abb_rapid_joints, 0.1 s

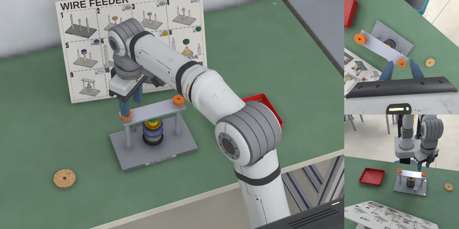R joints -3 20 81 0 80 160, 600 33 1053, 0 0 -100, -40 92 0, 44. Torso joints 371. Camera -191 506 2099, 52 -39 -76, -59 -81 2
MoveAbsJ [-3.4,19.6,80.6,0.2,80.0,160.1], vmax, fine, tool0;
g_MoveTo 44.4;
Set_torso [370.7];

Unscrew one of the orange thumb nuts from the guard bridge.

MoveAbsJ [-4.0,22.5,80.9,0.0,76.3,164.7], vmax, fine, tool0;
